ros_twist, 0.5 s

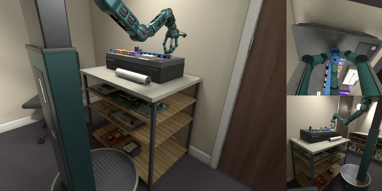R 652 -27 985, -1 9 -100, -94 35 4, 23, tips 0 -18 152, 18 11 152, -17 10 152. Base. Camera -306 -684 1107, 67 64 -38, 70 -72 2

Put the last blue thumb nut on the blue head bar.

twist: {linear: {x: -0.002, y: 0.000, z: -0.010}, angular: {x: -0.01, y: 0.00, z: 0.00}}
gripper: {position: 0.008}
thumb: {thumb_x: 0.000, thumb_y: -0.003, thumb_z: 0.002}
index: {index_x: 0.004, index_y: 0.002, index_z: 0.002}
middle: {middle_x: -0.004, middle_y: 0.002, middle_z: 0.002}
cmd_vel: {linear: {x: 0.000, y: 0.000}, angular: {z: 0.000}}
